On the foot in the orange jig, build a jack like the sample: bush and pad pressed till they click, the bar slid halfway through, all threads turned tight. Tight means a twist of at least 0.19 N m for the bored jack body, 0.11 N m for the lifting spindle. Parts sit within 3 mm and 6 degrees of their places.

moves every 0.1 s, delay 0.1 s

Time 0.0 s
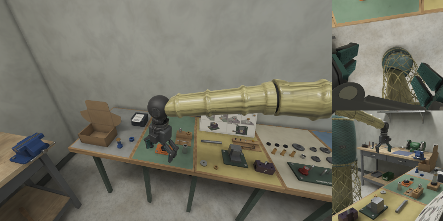C531 R493614352500600501580501440112e600528305

hold
B500500505
B500500516
B500500532
R498500501 B500500547
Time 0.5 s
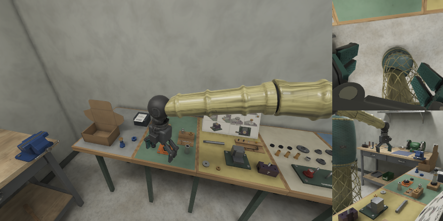C531 R492614352499600501580501440112e601528304

B500500558
R498500500 B500500565
R499500499 B500500569
B500500568
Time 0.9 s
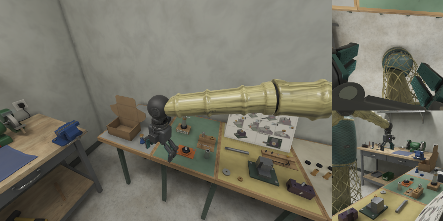C531 R492614352500600500580501440112e602528302

B500500563
B500500554
B500500542
B500500527
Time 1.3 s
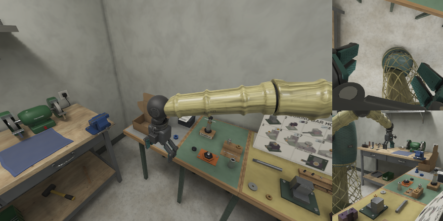C531 R492614352500600500580500440112e601528303

B500500512
R502500500
hold
hold
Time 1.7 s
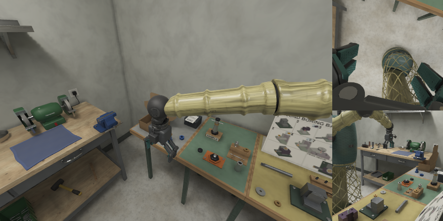C531 R492614352500600501580500440112e599528305

hold
hold
R500500501
R502501504501500501500
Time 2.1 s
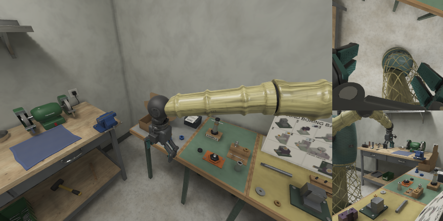C531 R492614352500600501580501440112e600529305

R503502508503500501500
R505502513505501502500
R507502517506501502500
R509503522507500503500
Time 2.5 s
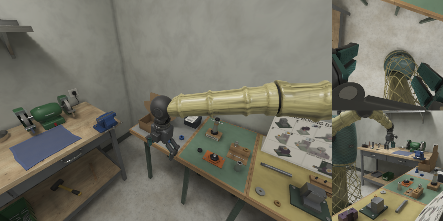C531 R494615357498600506579505439112e601529304

R510504526509500503500e509500495
R513504530511500504500e511499493
R516502532512500504500e514502493
R519501535513500504500e516503492
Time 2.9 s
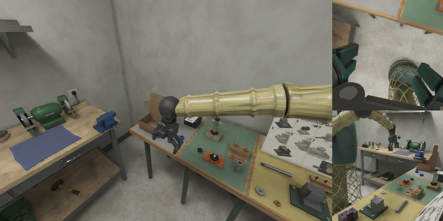C531 R500617369493598519579518441112e605530302

R521501538515499504500e516502491
R524500540516498504500e518503490
R526498541517497504500e520504489
R530497541518496504500e521505488
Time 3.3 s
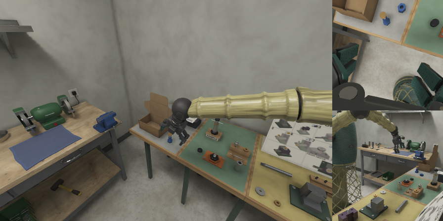C531 R509617385486591540579534449112e612532299

R532497539519495503500e521505487
R534496536519494502500e522505486
R536495534519493502500e523507485
R537495531519491501500e524507483
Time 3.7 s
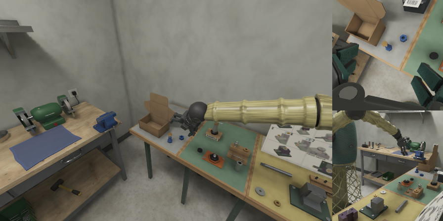C531 R523616402479576561581549467112e621534293

R538496525518490499500e525509482
R537496520518489498500e524509482
R533495515518486498500e523508482
R525491509517484497500e520507483
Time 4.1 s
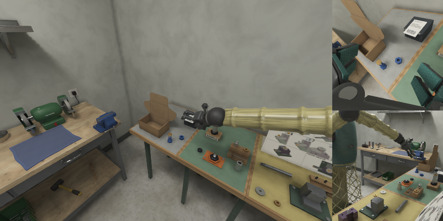C531 R539614412469558575585553494112e631537286

R515486505516483495500e515504486
R503482501516481494500e511503489
R494478497516479494500e508500491
R490480493514479493500
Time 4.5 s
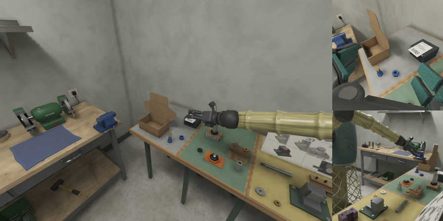C531 R544607414451543576585543530112e637538280

R491483489512478491500
R493488485511477490500e505497493
R496494481510477489500e506499493
R500501479508478487500e505498493
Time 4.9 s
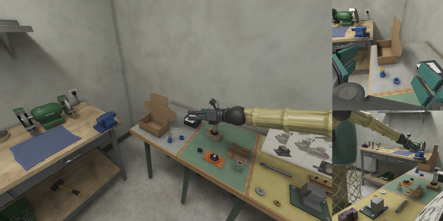C531 R541601408433538564574523564112e639536277

R503505478506478486500e503497494
R508509477504479484500e502496495
R513512477503481483500e502494494
R519515477501482483500e502494494
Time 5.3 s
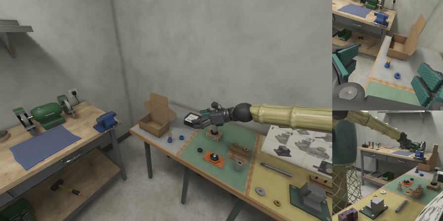C531 R543604398426550544552502585112e641535274

R524517478500483482500e502496495
R528518480499484481500e502496495
R531517482498486481500e501496496
R534516483498487481500e501495496
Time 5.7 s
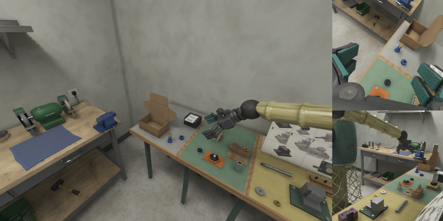C531 R554612388433570527528491595112e643533271

R537515485497488481500e501495496
R538513487497490481500e500495497
R539511488497492481500e500495496
R539508489496493482500e500495496
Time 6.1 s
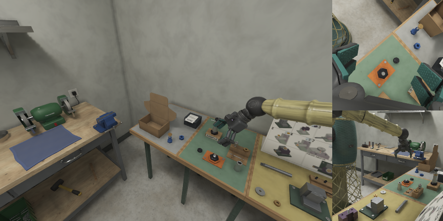C531 R571618382452587514509489599112e644532269

R538505490496494483500e500496497
R537504492497495483500e500496497
R535502494497496484500e500496497
R532500494497497486500e499496499
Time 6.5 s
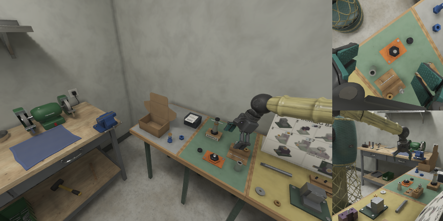C531 R588621377474596506498493600112e645531266

R528499495497498488500e499496498
R525499496498499489500e499497499
R521498497498499491500e500498499
R517498497498499492500e500498499
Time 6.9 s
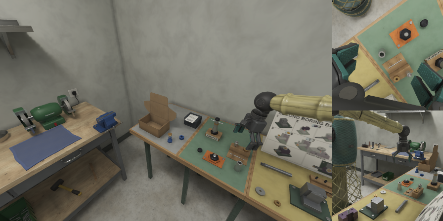C531 R601620375492600502495497600112e645530265

R513499497499499494500e499498500
R509499498499500496500e499499500
R505499499499500497500e499499500
R502499500
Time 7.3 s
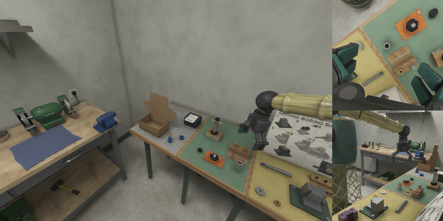C531 R607620374499600500494500600112e645529265

hold
hold
R499500500
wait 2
R498500501
hold
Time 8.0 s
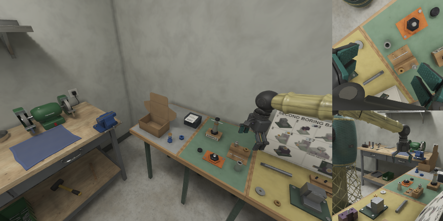C531 R607620374500600500494500600112e645529265

hold
hold
R500505499500500500460
R500512499500500500460
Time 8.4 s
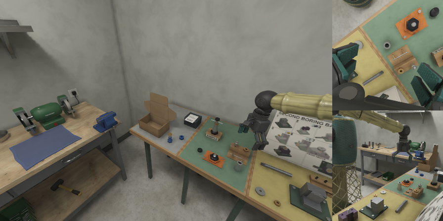C531 R606620374500600500494500600112e645529265

R501524500500500500460
R502534500500500500460e504517506
R501541500500500500480e505522508
R501544500e504522508
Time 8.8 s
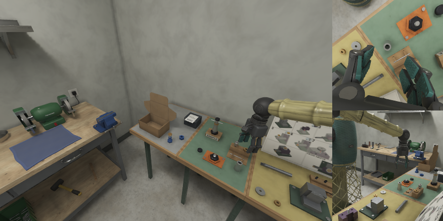C531 R607629374500600500494500600057e646533267

R501543500e502521509
R500538499e501518508
R500526500e501513505
R500516500
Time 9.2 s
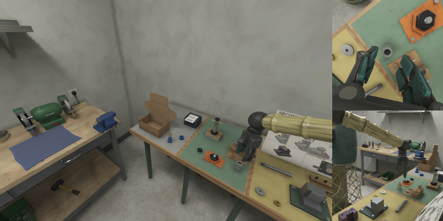C531 R607648374500600500494500600050e647543271

R500507500
hold
hold
hold
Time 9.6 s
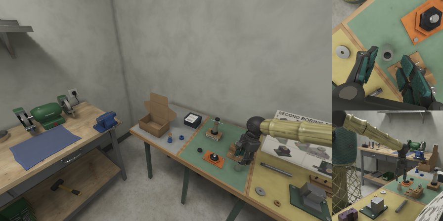C531 R608653374500600500494500600050e647545272

hold
hold
R500499500
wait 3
R498507499
R496515498
R497523498
